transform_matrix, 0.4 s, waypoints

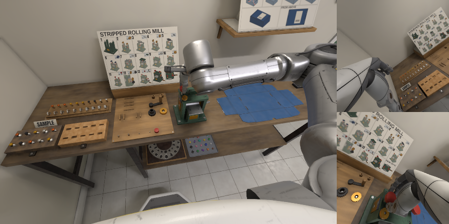R 570 -152 200, 0 0 -100, 98 -19 0, 25, tips 15 29 134, 26 71 135, 7 70 135, -11 47 60. L 435 517 445, 0 0 -100, -100 0 0, 104, tips 9 10 133, 25 -112 135, 6 -113 135, -11 -113 131. Base. Head -9 51. Camera 129 -10 597, 61 -10 -78, -16 -99 0
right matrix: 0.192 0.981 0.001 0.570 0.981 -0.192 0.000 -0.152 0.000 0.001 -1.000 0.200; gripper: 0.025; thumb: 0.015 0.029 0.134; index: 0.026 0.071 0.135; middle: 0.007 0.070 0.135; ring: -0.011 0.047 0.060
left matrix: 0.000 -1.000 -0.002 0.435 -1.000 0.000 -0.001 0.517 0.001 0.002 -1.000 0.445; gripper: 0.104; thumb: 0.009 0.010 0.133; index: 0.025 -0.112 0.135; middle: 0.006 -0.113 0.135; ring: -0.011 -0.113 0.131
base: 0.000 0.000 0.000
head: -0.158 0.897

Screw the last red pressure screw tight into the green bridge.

right matrix: 0.027 1.000 0.000 0.571 1.000 -0.027 -0.004 -0.152 -0.004 0.000 -1.000 0.201; gripper: 0.010; thumb: 0.014 0.037 0.132; index: 0.025 0.067 0.134; middle: 0.007 0.067 0.134; ring: -0.011 0.046 0.061
left matrix: 0.000 -1.000 -0.001 0.435 -1.000 0.000 -0.001 0.517 0.001 0.001 -1.000 0.445
base: 0.000 0.000 0.001
head: -0.152 0.894
